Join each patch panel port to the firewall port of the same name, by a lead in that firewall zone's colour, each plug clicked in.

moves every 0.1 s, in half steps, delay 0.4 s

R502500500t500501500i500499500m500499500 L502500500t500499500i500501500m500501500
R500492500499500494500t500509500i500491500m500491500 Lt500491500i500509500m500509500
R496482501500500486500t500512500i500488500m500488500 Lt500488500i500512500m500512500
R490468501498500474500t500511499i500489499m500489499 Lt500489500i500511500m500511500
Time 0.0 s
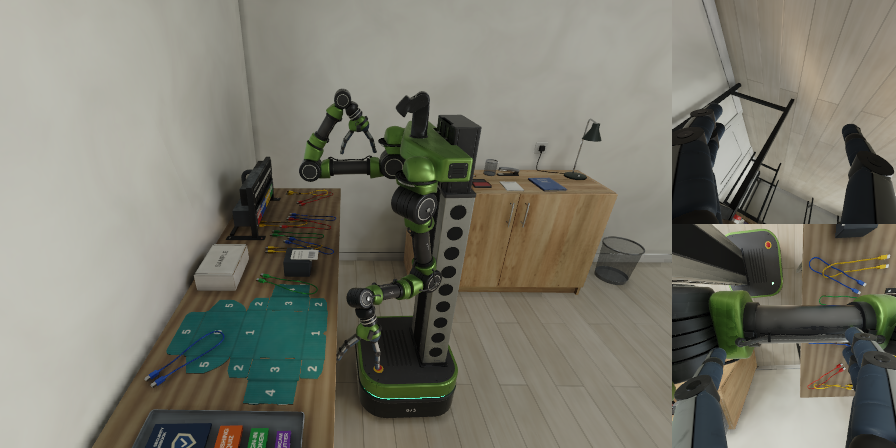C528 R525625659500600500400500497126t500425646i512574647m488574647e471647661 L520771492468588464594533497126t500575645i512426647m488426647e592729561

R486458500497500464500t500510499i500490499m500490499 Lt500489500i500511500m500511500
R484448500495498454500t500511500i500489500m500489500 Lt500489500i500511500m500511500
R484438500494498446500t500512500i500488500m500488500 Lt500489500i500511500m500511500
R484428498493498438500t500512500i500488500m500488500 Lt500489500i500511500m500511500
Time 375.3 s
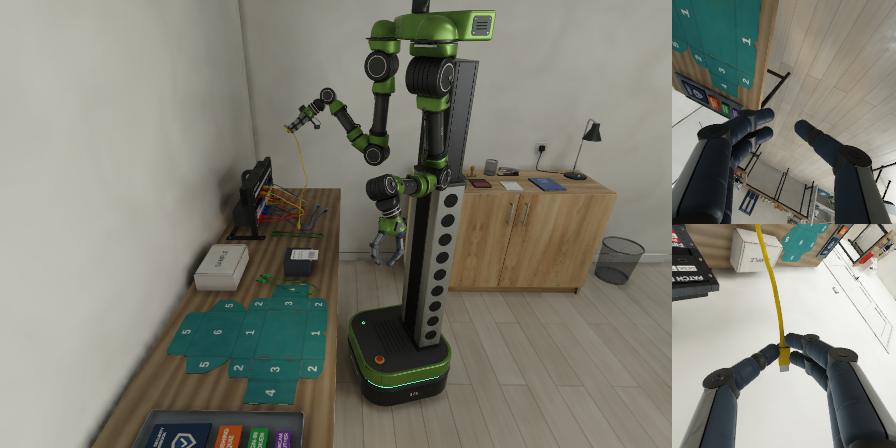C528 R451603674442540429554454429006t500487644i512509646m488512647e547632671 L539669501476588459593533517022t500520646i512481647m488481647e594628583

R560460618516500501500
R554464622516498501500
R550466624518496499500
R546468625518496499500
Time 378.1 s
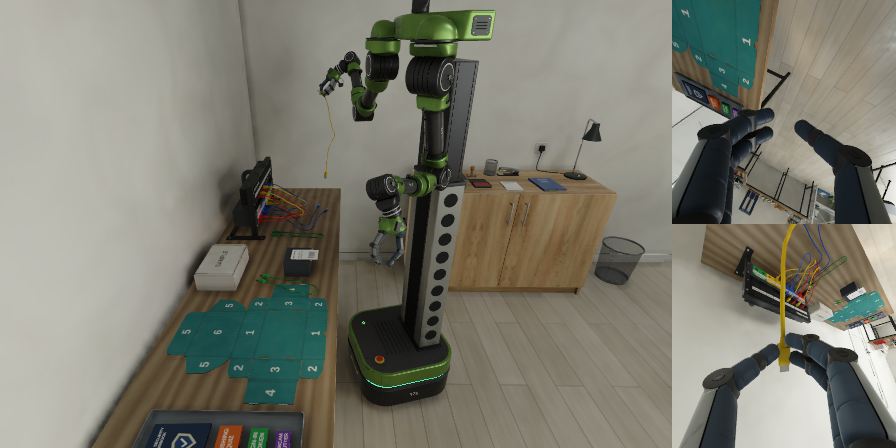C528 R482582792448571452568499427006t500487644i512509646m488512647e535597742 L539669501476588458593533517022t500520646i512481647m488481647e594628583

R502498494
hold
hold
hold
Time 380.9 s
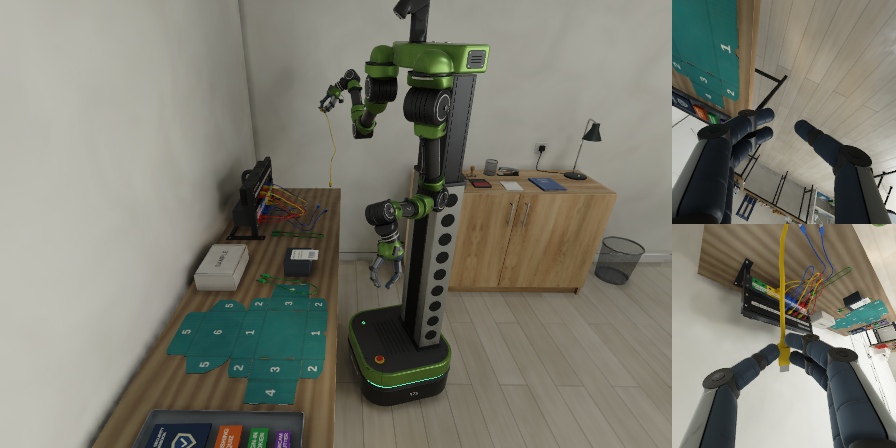C528 R482604792448571452568499426006t500487644i512509646m488512647e535620742 L539692501476588458593533517022t500520646i512481647m488481647e594650583

hold
hold
hold
hold
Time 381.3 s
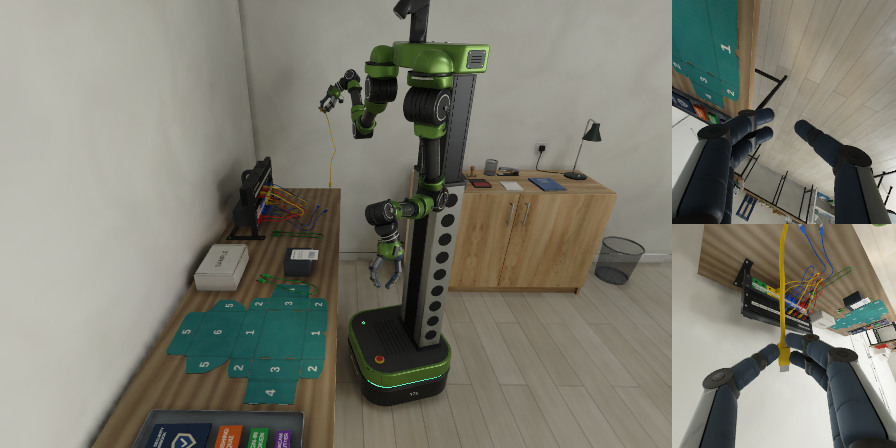C528 R482604792448571452568499426006t500487644i512509646m488512647e535620741 L539692501476588458593533517022t500520646i512481647m488481647e594650583

hold
hold
R491510491
R479526483502502498500t500512495i500491496m500488495
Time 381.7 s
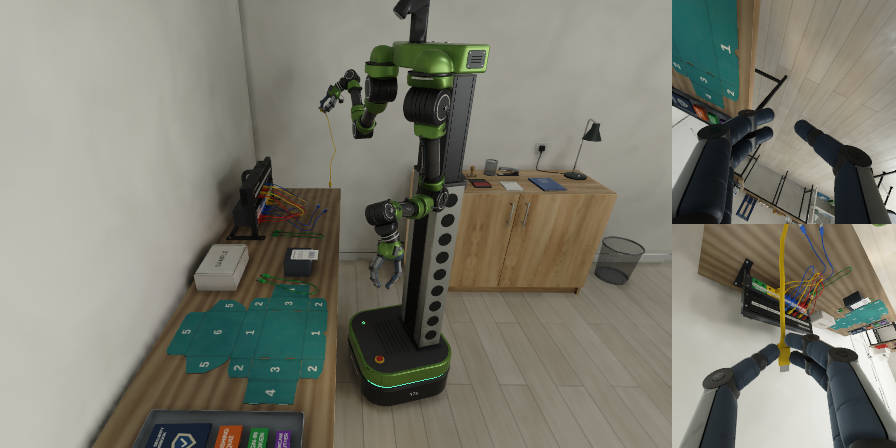C528 R482604792448571452568499426006t500487644i512509646m488512647e535620742 L539692501476588458593533517022t500520646i512481647m488481647e594650583

R464546471502504494500t500510496i500492496m500489496
R452562463503504490500i500492497m500490496
R439578454505504486500t500509497i500493497
R431590449507504484500m500491496
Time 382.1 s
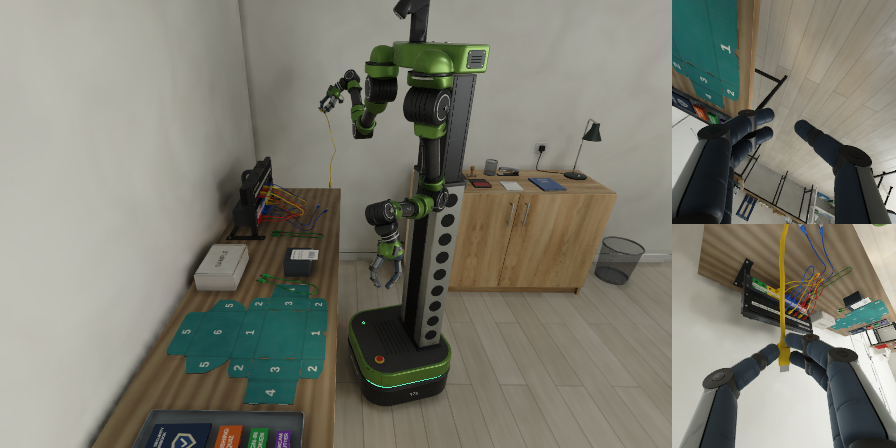C528 R481605792448571452568499426006t500487644i512509646m488512647e535620741 L539692501476588458593533517022t500520646i512481647m488481647e594650583

R428594445509504485500t500508497m500491497
R426596443509504483500
R428596441511504483500i500494497m500492497
R428596439513502481500
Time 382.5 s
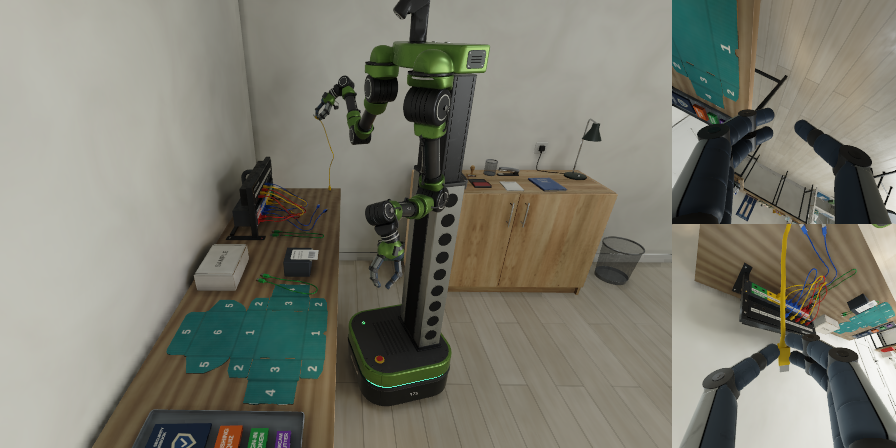C528 R474615786451574454566497425007t500487644i512510646m488512647e532626735 L539692501476588458593533517022t500520646i512481647m488481647e594650583

R430596435517500481500
R430596433517500481500
R430596433519498481500
R430596433521498481500
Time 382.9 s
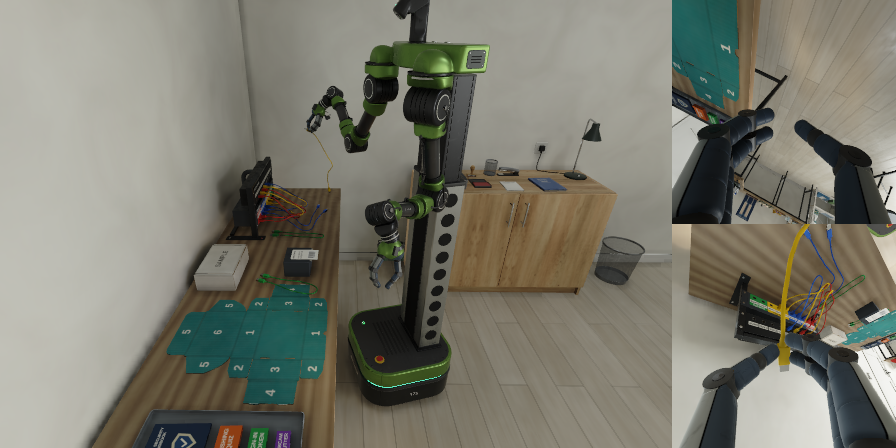C528 R462631778458581459564495423007t500487645i512510646m488512647e526634724 L539692501476588458593533517022t500520646i512481647m488481647e594650583

R433596431521496481500
R434598433521498481500
R440600436517504481500
R448606438511512479500
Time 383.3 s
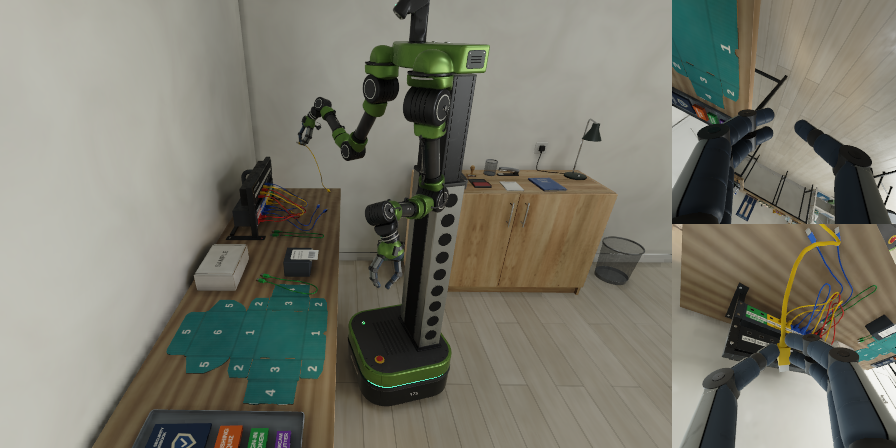C528 R450647768467588467564495423007t500487645i512510646m488512647e522640712 L539692501476588458593533517022t500520646i512481647m488481647e594650583

R460612443505524478500
R469614448499532480500
R479614454497540482500
R485612459497546484500
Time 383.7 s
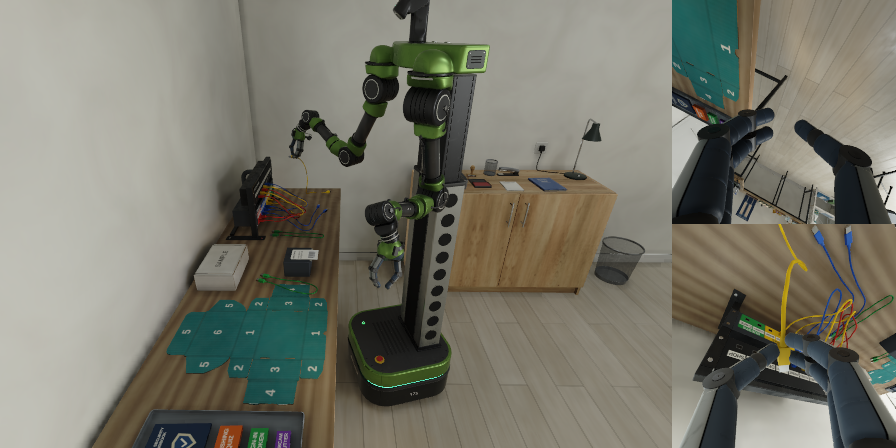C528 R440663758477594477563496423007t500487645i512510646m488512647e519644702 L539692501476588458593533517022t500520646i512481647m488481647e594650584

R485610461501548484500
R478610462505548484500
R460604467511546487500
R442594472515542489500
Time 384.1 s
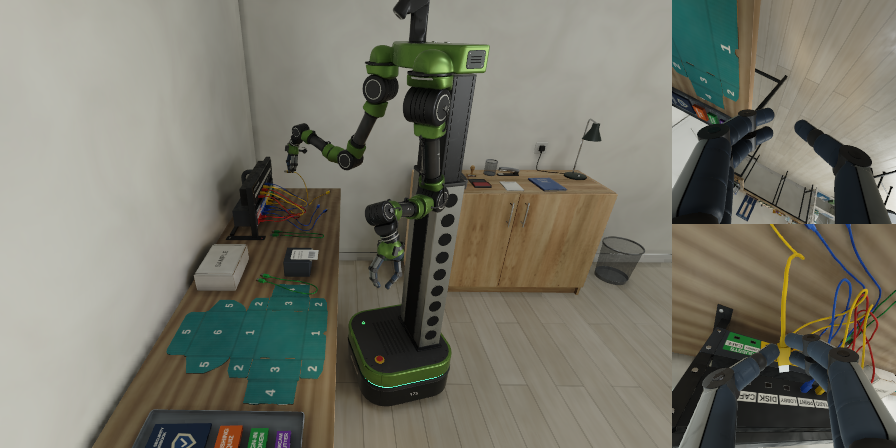C528 R435682750484597480548490413007t500487645i512510646m488512647e518646695 L539692501476588459593533517022t500520646i512481647m488481647e594650584

R435584482517536493500
R443576486518528497500
R456566493516520499500
R470554496514514501500
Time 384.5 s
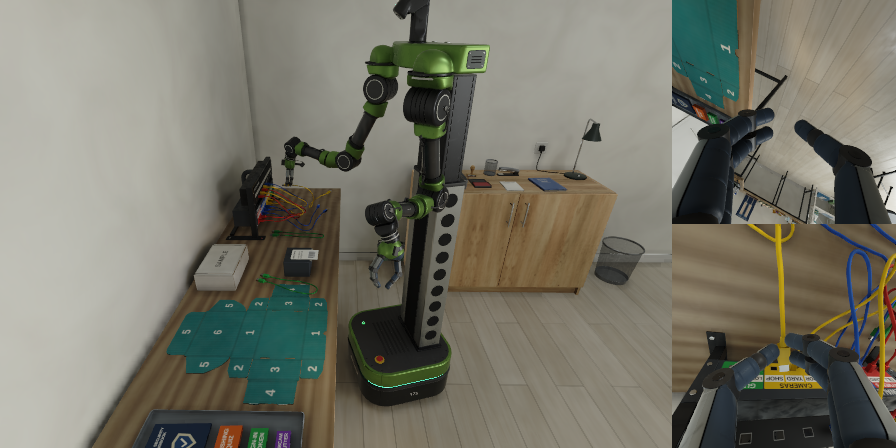C528 R430700744488598486523489403007t500487645i512509646m488512647e516646691 L539692501476588459593533517022t500520646i512481647m488481647e594650584

R482534497
hold
R498504498
hold
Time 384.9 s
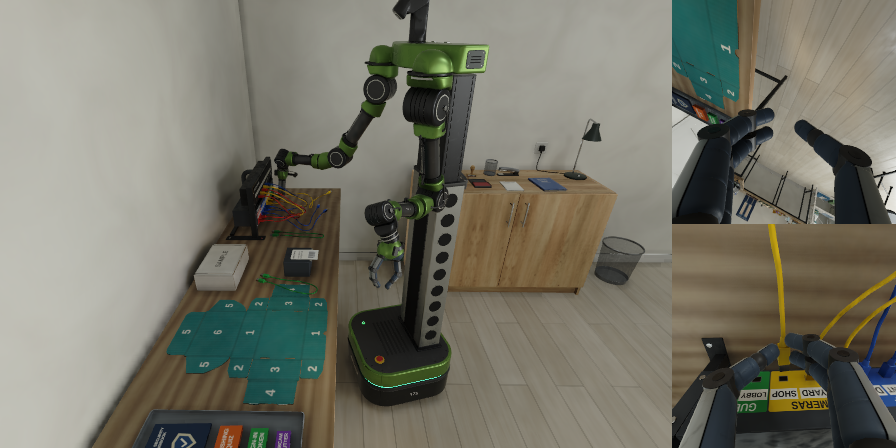C528 R421712743490599496508497400007t500487645i512509646m488512647e506641691 L539692501476588459593533517022t500520646i512481647m488481647e594650584

hold
hold
hold
hold
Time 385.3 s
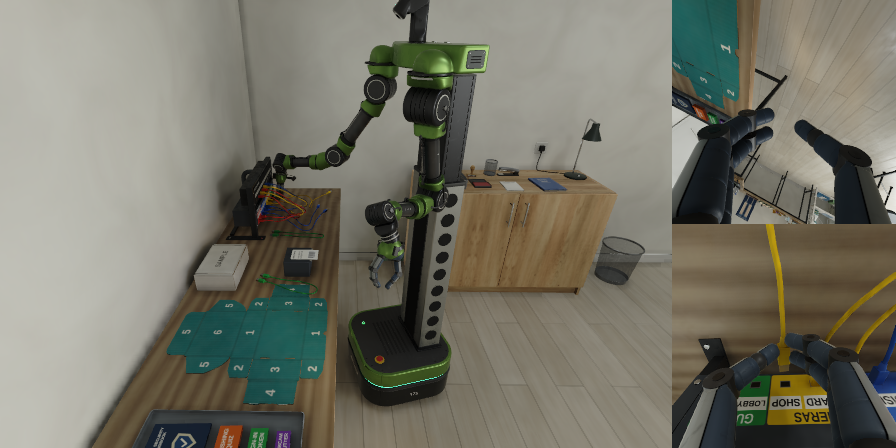C528 R419716743489599499505500400007t500487645i512509646m488512647e503639691 L539692501476588459593533517022t500520646i512481647m488481647e594650584

hold
R502498502500502500500
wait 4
R494498500494498500500
R486498501486496501500
R478500504480496501500
